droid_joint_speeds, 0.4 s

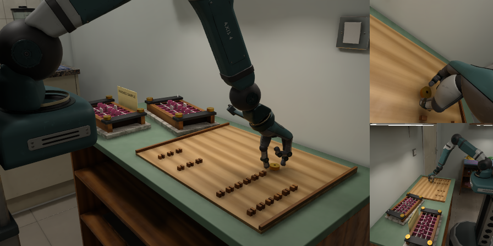R joints 23 51 106 -14 0, 597 -208 851, 0 0 -100, 92 -38 0, 22, tips 15 22 124, 15 74 127, 6 43 74. Torso joints 703. Base. Camera -124 -663 1254, 61 72 -33, 76 -65 -1

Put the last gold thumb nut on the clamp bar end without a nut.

[0.00, 0.03, -0.02, -0.02, 0.00, 0.79, 0.000, 0.005, 0.000, 0.000, -0.012, 0.000, 0.000, 0.000, 0.000, 0.000, 0.000, 0.000, 0.000]
